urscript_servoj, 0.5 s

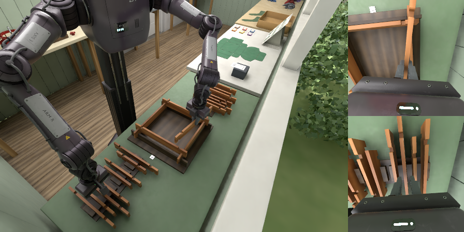R joints 74 54 -122 68 -45 6 -84, 464 -434 79, 0 0 -100, 24 -97 0, 22. L joints 72 22 -97 72 -71 -12 53, 512 102 156, 0 0 -100, 100 7 0, 9. Torso joints 930. Base. Camera 854 -426 850, -47 50 -73, 69 72 5
servoj([1.2973, 0.9348, -2.1206, 1.1918, -0.7905, 0.1065, -1.4686]) # right
rq_move(203) # right
servoj([1.2574, 0.3797, -1.7003, 1.2561, -1.2437, -0.2041, 0.9288]) # left
rq_move(233) # left
set_torso([0.930])
set_base([0.000, 0.000, 0.0000])

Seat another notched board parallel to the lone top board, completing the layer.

servoj([1.2979, 0.9353, -2.1203, 1.1940, -0.7911, 0.1050, -1.4675]) # right
servoj([1.2211, 0.2886, -1.6710, 1.1395, -1.2431, -0.2216, 1.0721]) # left
rq_move(254) # left
set_base([0.000, 0.000, -0.0005])
